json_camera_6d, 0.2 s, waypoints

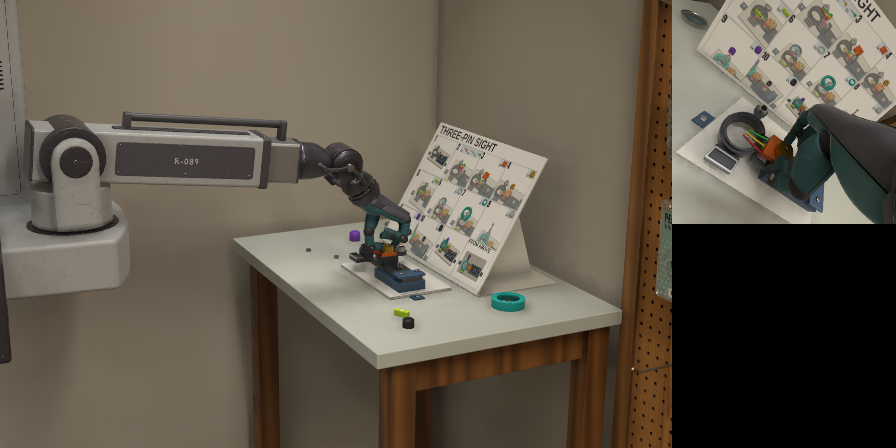R 106 56 2249, 0 96 27, 91 -11 40, 3, tips 17 30 104, 18 64 105, 7 33 78, -8 29 71, -16 30 61. Base. Camera 733, 0 -96 -28
{"arm": {"position": [0.106, 0.056, 2.249], "rotation": [-0.418, -0.251, 0.873, 0.908, -0.112, 0.403], "gripper": 0.003, "thumb": [0.017, 0.030, 0.104], "index": [0.018, 0.064, 0.105], "middle": [0.007, 0.033, 0.078], "ring": [-0.008, 0.029, 0.071], "little": [-0.016, 0.030, 0.061]}, "base": [0.000, 0.000, 0.000]}

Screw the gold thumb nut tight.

{"arm": {"position": [0.106, 0.056, 2.249], "rotation": [-0.378, -0.263, 0.888, 0.926, -0.105, 0.364], "gripper": 0.000, "thumb": [0.020, 0.048, 0.095], "index": [0.022, 0.045, 0.093], "middle": [0.007, 0.032, 0.074], "ring": [-0.008, 0.028, 0.067], "little": [-0.016, 0.030, 0.060]}, "base": [0.000, 0.000, 0.000]}
